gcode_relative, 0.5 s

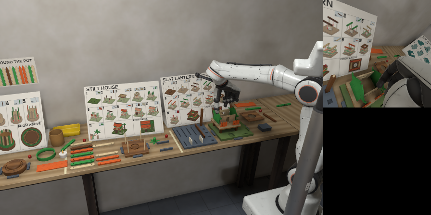R 577 112 179, 3 -1 -100, 56 -83 2, 41, tips 22 23 174, 21 109 173, 9 61 105, -14 57 94, -30 56 84. Base. Camera -592 793 871, 85 -25 -46, -29 -96 -1

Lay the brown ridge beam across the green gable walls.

G91 G1 X11.5 Y14.3 Z0.7 A-0.8 B0.5 C20.4 S17.6
M100 (thumb) 2.8 14.1 -13.9
M100 (index) 3.1 -14.6 -8.9
